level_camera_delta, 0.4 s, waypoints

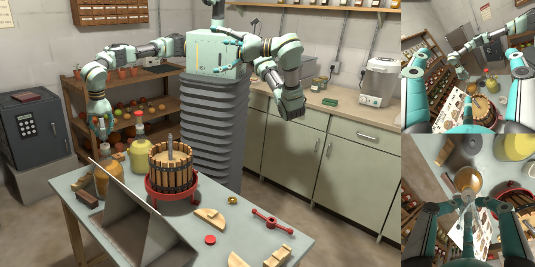R -383 512 1048, 1 100 0, 99 -1 -11, 27, tips 0 -21 146, 20 12 146, -18 10 146. L 70 169 1054, -92 7 38, 38 -10 92, 142, tips 0 82 147, 71 -41 147, -71 -41 147. Base. Camera 806, 1 43 90, 100 -2 0

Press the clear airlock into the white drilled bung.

R500509499500500500485t501519491i475486486m521486486 L500500500500500500500 B500500500
